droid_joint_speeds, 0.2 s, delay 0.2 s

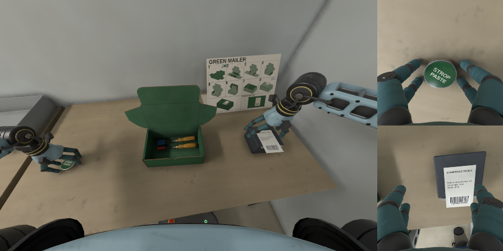R joints 121 74 -124 118 -87 80 -48, 425 -311 142, 7 0 -100, 0 -100 0, 112, tips 19 -66 131, 19 66 131, -19 66 131, -19 -66 131. L joints 102 99 -122 97 -94 70 -65, 342 542 15, 0 0 -100, 43 -90 0, 66, tips 19 41 131, 19 -41 131, -19 -41 131, -19 41 131. Torso joints 672. Base. Head 0 52. Camera 127 1 565, 61 0 -79, 0 -100 0

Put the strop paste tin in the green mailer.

[0.00, 0.00, 0.00, 0.00, 0.00, 0.00, 0.00, 0.00, 0.000, 0.000, 0.000, 0.000, 0.000, 0.000, 0.000, 0.000, 0.000, 0.000, 0.000, 0.000, 0.00, 0.00, 0.00, 0.00, 0.00, 0.00, 0.00, 0.51, 0.000, 0.000, 0.000, 0.000, 0.000, 0.000, 0.000, 0.000, 0.000, 0.000, 0.000, 0.000, 0.000, 0.000, 0.000, 0.00, 0.00, 0.00]
